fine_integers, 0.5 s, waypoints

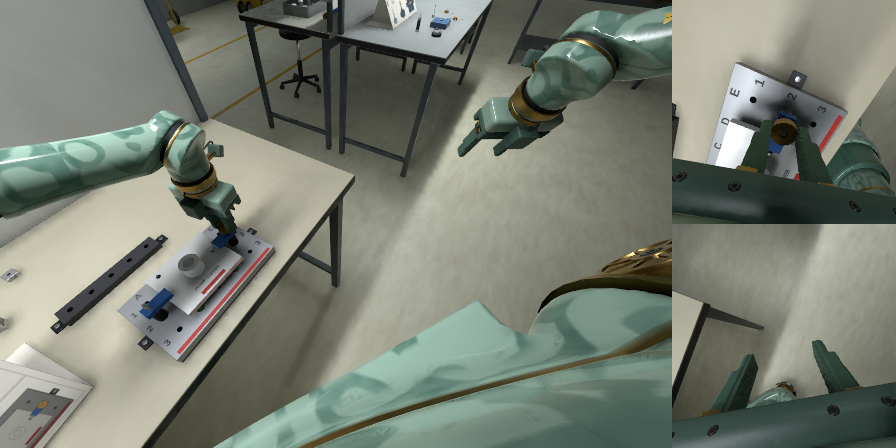R 375 -479 1071, 37 -14 -92, -39 -92 -1, 64. L 525 42 945, 1 0 -100, -72 -70 -1, 28. Base. Camera 124 -33 1390, 53 -26 -80, -44 -90 0
37494,-47950,107087,29503,-6089,6106,6384,52520,4203,94529,-28866,12229,-117,2777,0,0,0

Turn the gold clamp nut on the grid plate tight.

37465,-47880,107147,29475,-5969,6037,6384,52453,4389,94593,-18174,25462,96,0,38,-50,5
